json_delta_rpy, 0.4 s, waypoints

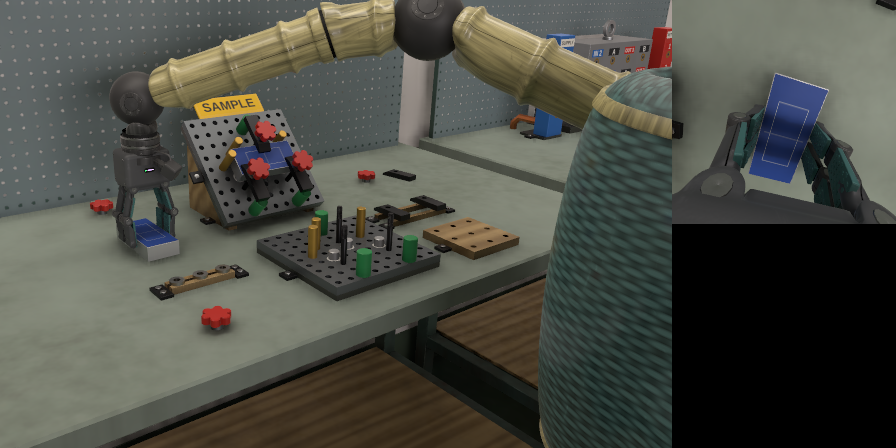R 815 334 32, 1 -1 -100, 0 100 -1, 58. Base. Camera -259 804 489, 71 -60 -36, -63 -77 3

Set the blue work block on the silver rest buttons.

{"arm": {"position": {"x": -12.7, "y": -15.5, "z": 50.0}, "rotation": {"roll": 0.1, "pitch": -0.4, "yaw": 7.9}, "grip": 0.43}, "base": {"forward": 0.2, "left": 0.0, "turn_left": 0.0}}
